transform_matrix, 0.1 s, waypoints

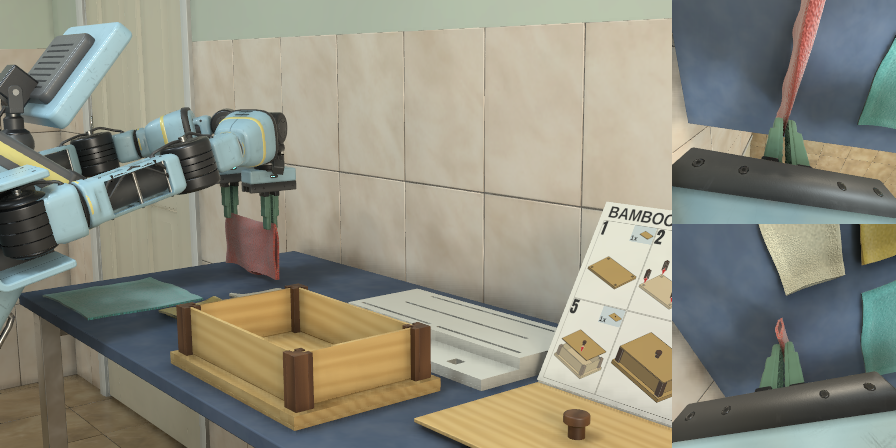R 668 -63 140, 0 0 -100, -100 6 0, 4. L 679 135 140, 1 -1 -100, -100 6 -1, 5. Base. Camera -416 -1901 503, 56 81 -17, 82 -57 -2
right matrix: -0.055 -0.998 -0.004 0.668 -0.998 0.055 -0.005 -0.063 0.005 0.004 -1.000 0.140; gripper: 0.004
left matrix: -0.058 -0.998 0.008 0.679 -0.998 0.058 -0.008 0.135 0.007 -0.009 -1.000 0.140; gripper: 0.005
base: 0.000 0.000 0.000

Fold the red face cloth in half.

right matrix: -0.046 -0.999 -0.002 0.658 -0.999 0.046 -0.008 -0.064 0.008 0.002 -1.000 0.133; gripper: 0.000
left matrix: -0.049 -0.999 0.008 0.668 -0.999 0.049 -0.005 0.135 0.004 -0.009 -1.000 0.133; gripper: 0.007
